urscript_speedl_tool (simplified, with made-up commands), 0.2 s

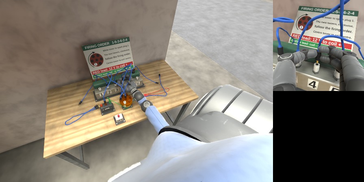R -129 742 773, -57 1 82, 82 -9 57, 4, tips 0 -15 159, 15 8 159, -15 15 160. Base. Head -38 50. Camera 899, 0 77 64, 100 0 0

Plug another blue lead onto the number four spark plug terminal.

speedl(in_tool([-0.023, -0.003, -0.001, 0.00, 0.00, 0.00]), a=5)
rq_move(255)
set_thumb([0.000, 0.000, 0.000])
set_index([0.000, 0.000, 0.000])
set_middle([0.000, 0.000, 0.000])
set_base([0.000, 0.000, 0.00])
set_head([0.00, 0.00])
